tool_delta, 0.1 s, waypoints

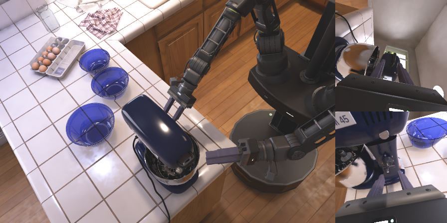R -102 945 572, -54 71 -45, -63 1 77, 44. L 49 800 329, -100 3 -9, -2 -100 -3, 40. Camera 1078, -9 84 54, 99 11 0

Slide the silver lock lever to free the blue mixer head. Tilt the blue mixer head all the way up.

R500500500 L498506509492504496501
